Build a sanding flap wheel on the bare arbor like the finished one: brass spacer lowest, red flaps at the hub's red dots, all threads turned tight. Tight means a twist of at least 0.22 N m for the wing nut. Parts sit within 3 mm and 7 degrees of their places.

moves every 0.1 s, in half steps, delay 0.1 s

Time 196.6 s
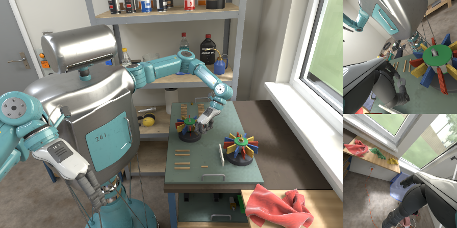C531 R444601336500600500581500441096t515488623i521606624m504606625e380597312 L530660468500600501580500561012t517473607i518435608m506456565e513593532

L444460582
L450474573
L460486561e437516538
L472502541502500503500e460516520
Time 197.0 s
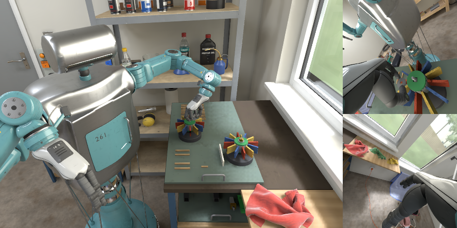C531 R444601336500600500581500441096t515488623i521606624m504606625e380597312 L519652485500600501580500561012t517473607i518435608m506456564e497594547

L485512520
L494510509
L498506504
hold
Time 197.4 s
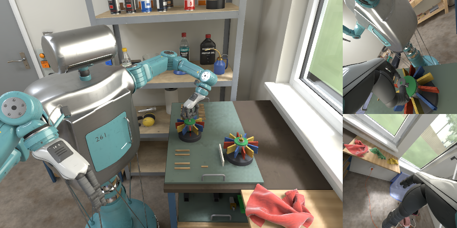C531 R444601336500600500581500441096t515488623i521606624m504606625e381597312 L516654490498600502580500561012t517473607i518435608m506456564e491596551

hold
L500500500
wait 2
L498504501498500497500
L497506502497500495500
L497508502
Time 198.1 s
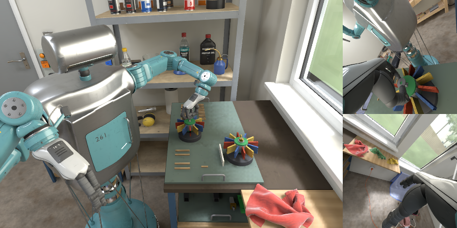C531 R444601336500600500581500441096t515488623i521606624m504606625e381597312 L516655490500600501579500561012t517473607i518435608m506456564e491597551

L498510501
L500514500
L500516500
L501518502
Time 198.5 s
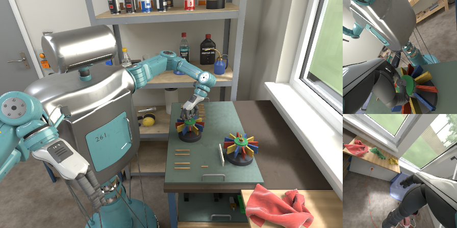C531 R444601336500600500581500441096t515488623i521606624m504606625e381597312 L516657490500600500580499561012t518473607i518435607m506456564e490597552

L501522502
L501522502
L500512500t500497499
Lt500498499i500502500
